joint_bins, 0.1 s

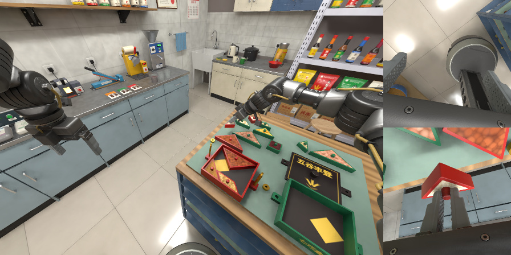R joints 98 33 -106 73 -48 11 -91, 717 -232 116, 37 38 -85, -72 70 -1, 11. L joints 145 52 -127 129 -78 29 159, 393 364 243, 0 0 -100, 0 -100 0, 110. Torso joints 749. Base. Camera 134 0 573, 75 0 -66, 0 -100 0

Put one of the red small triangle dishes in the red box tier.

129 134 130 151 127 117 138 1 128 128 128 128 128 128 128 255 128 128 128 128
